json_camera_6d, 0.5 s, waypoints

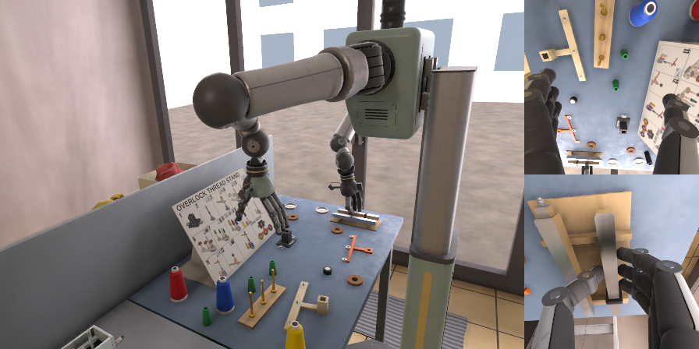R 402 164 1504, 22 95 23, 52 -31 80, 14, tips 0 -17 145, 23 15 146, 0 15 146, -23 15 146. L -6 136 991, 5 94 32, -86 -12 50, 126, tips 0 76 145, 23 -74 147, 0 -74 147, -23 -74 147. Base. Camera 701, -5 -94 -33
{"right": {"position": [0.402, 0.164, 1.504], "rotation": [-0.825, 0.053, 0.563, 0.523, -0.307, 0.795], "gripper": 0.014, "thumb": [0.000, -0.017, 0.145], "index": [0.023, 0.015, 0.146], "middle": [0.000, 0.015, 0.146], "ring": [-0.023, 0.015, 0.146]}, "left": {"position": [-0.006, 0.136, 0.991], "rotation": [-0.516, 0.303, -0.801, -0.855, -0.124, 0.503], "gripper": 0.126, "thumb": [0.000, 0.076, 0.145], "index": [0.023, -0.074, 0.147], "middle": [0.000, -0.074, 0.147], "ring": [-0.023, -0.074, 0.147]}, "base": [0.000, 0.000, 0.000]}

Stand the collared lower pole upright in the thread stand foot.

{"right": {"position": [0.401, 0.160, 1.503], "rotation": [-0.827, 0.044, 0.561, 0.523, -0.307, 0.795], "gripper": 0.000, "thumb": [0.000, 0.008, 0.132], "index": [0.023, 0.002, 0.142], "middle": [0.000, 0.001, 0.142], "ring": [-0.023, 0.002, 0.142]}, "left": {"position": [-0.006, 0.136, 0.991], "rotation": [-0.516, 0.303, -0.801, -0.855, -0.124, 0.503], "gripper": 0.126, "thumb": [0.000, 0.076, 0.145], "index": [0.023, -0.074, 0.147], "middle": [0.000, -0.074, 0.147], "ring": [-0.023, -0.074, 0.147]}, "base": [0.000, 0.000, 0.000]}
